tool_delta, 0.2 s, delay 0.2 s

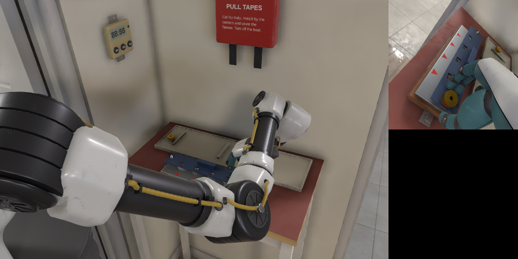R 105 596 665, 1 100 0, -90 1 43, 38, tips 15 20 125, 24 74 126, 7 73 125, -10 41 66, -22 39 59. Base. Camera 1525, -4 54 84, 100 6 0

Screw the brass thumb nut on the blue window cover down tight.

R501502499499501480501t500500500i500500500r500500500l500500500 B500500500
